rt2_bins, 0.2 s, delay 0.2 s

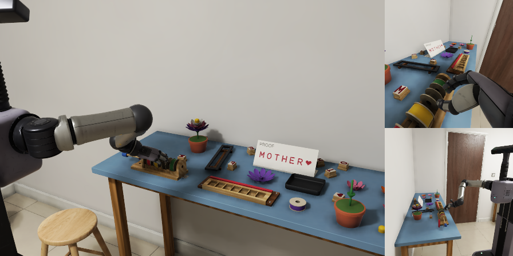R 565 -186 84, 71 1 -70, 0 -100 -1, 24, tips 13 21 105, 20 57 105, 5 58 106, -9 34 56. Base. Camera -546 -1046 740, 79 50 -35, 52 -85 -5

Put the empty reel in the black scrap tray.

0 134 129 122 128 128 128 179 128 128 128 128 128 128 128 128 128 128 128 128 128 128 128
